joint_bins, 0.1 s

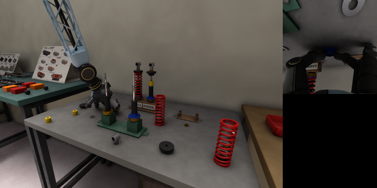R joints -29 53 -10 107 -124 13 75, 789 194 18, 53 -11 -84, 30 95 7, 22, tips 0 -24 158, 30 113 167, 0 21 159, -30 105 171. Torso joints 509. Camera 141 -244 343, 89 35 -30, 37 -93 0

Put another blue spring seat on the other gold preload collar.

127 127 127 129 129 127 127 12 128 128 128 128 127 129 128 128 128 128 127 129 128
